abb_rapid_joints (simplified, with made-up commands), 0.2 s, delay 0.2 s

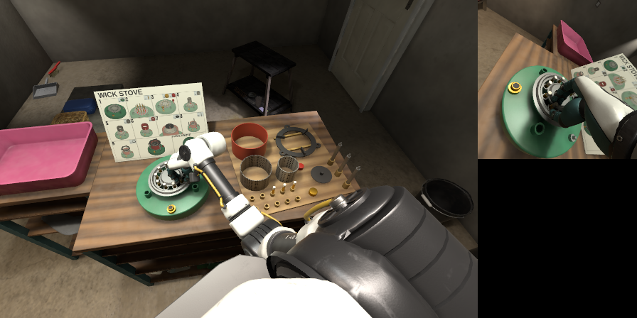R joints 16 2 93 29 -75 -40, 517 -160 115, 7 6 -100, 75 65 10, 16, tips 15 32 124, 23 63 125, 6 63 125, -10 41 62, -22 39 56. Torso joints 459. Base. Head -39 52. Camera 50 -50 775, 48 -39 -79, -62 -78 0
MoveAbsJ [15.5,2.2,92.6,29.3,-75.0,-39.9], v10, fine, tool0;
g_MoveTo 16.5;
Set_thumb [15.0,31.9,123.8];
Set_index [23.3,63.4,125.2];
Set_middle [6.2,63.3,125.0];
Set_ring [-10.2,41.2,61.6];
Set_little [-21.7,39.2,55.7];
Set_torso [459.4];
Set_base [0.0,0.0,0.0];
Set_head [-38.6,51.6];

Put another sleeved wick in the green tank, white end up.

MoveAbsJ [15.1,8.0,98.6,37.1,-82.0,-42.0], v200, fine, tool0;
g_MoveTo 22.3;
Set_thumb [15.0,27.9,123.8];
Set_index [23.3,65.4,125.2];
Set_middle [6.2,65.3,125.0];
Set_ring [-10.2,40.6,65.8];
Set_little [-20.4,38.4,58.9];
Set_base [-0.1,-0.1,0.0];
Set_head [-38.5,51.6];
